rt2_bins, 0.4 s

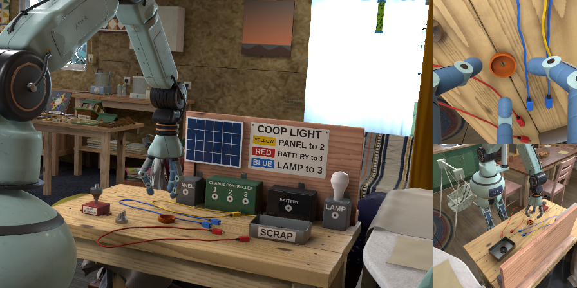R 525 15 81, 0 -1 -100, 65 -76 0, 55, tips 0 -36 147, 31 18 146, -31 18 146. Base. Camera -693 -761 431, 88 45 -15, 47 -88 6

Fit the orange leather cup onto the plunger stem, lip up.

0 123 119 108 128 128 187 151 128 128 128 128 128 128 128 128 128 128 128 128
